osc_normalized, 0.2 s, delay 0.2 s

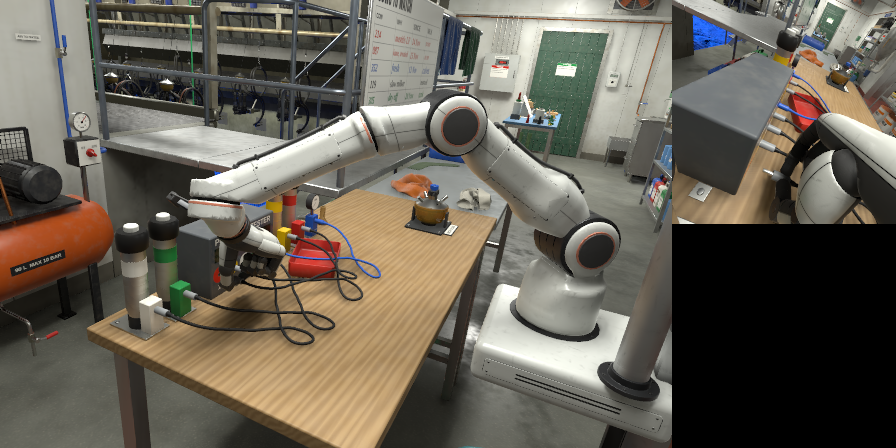R 685 236 48, 21 -4 -98, -7 -100 3, 0, tips 25 53 154, 26 79 156, 9 64 89, -15 61 79, -31 60 72. Base. Camera 132 935 531, 40 -85 -35, -89 -45 8

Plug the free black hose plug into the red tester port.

[0.000, -0.006, 0.004, 0.000, 0.000, 0.000, 1.00, 0.000, -0.007, 0.013, -0.007, 0.013, 0.013, 0.000, -0.006, 0.007, 0.000, 0.000, 0.000, 0.002, -0.006, 0.007, 0.000, 0.000, 0.000]
